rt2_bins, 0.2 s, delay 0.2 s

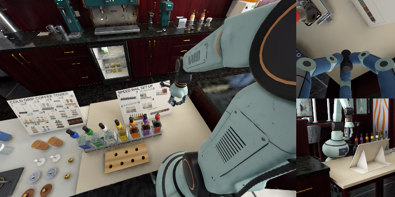R 311 -114 1067, 0 -1 -100, 22 -97 1, 12, tips 0 -13 146, 13 7 146, -13 7 146. Base. Camera 40 179 1552, 58 -26 -77, -41 -91 0

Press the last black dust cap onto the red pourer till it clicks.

0 122 161 138 128 128 128 255 128 128 128 128 128 128 128 128 128 128 128 128
